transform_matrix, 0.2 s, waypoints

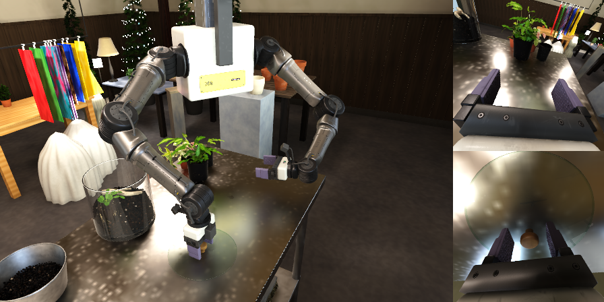R 556 -309 25, -1 0 -100, -58 81 0, 60. L 344 43 101, -75 -65 -9, -66 76 0, 94. Base. Camera 1207 -523 711, -80 38 -47, 44 90 -2
right matrix: -0.813 -0.582 -0.006 0.556 -0.582 0.813 0.001 -0.309 0.004 0.004 -1.000 0.025; gripper: 0.060
left matrix: -0.069 -0.656 -0.752 0.344 -0.063 0.755 -0.653 0.043 0.996 0.002 -0.093 0.101; gripper: 0.094
base: 0.000 0.000 0.000

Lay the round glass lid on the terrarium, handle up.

right matrix: -0.814 -0.582 -0.005 0.556 -0.582 0.814 0.000 -0.309 0.004 0.003 -1.000 0.022
left matrix: -0.069 -0.656 -0.752 0.344 -0.063 0.755 -0.653 0.043 0.996 0.002 -0.093 0.100
